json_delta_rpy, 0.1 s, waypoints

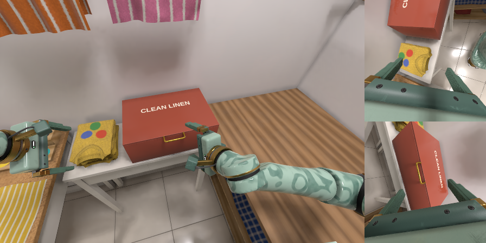R 429 -67 214, 76 40 -50, 52 8 85, 110. L 423 311 245, 48 -22 -85, -88 -15 -45, 110. Base. Head -6 49. Camera 148 -8 640, 66 -6 -75, -10 -100 0

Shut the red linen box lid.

{"right": {"position": {"x": 0.6, "y": -1.5, "z": 2.1}, "rotation": {"roll": -0.3, "pitch": 0.3, "yaw": 0.2}}, "left": {"position": {"x": 0.4, "y": 0.5, "z": -0.3}, "rotation": {"roll": 0.2, "pitch": 0.1, "yaw": -0.4}}, "base": {"forward": -0.2, "left": 0.0, "turn_left": 0.0}, "head": {"pan": 0.5, "tilt": -0.6}}
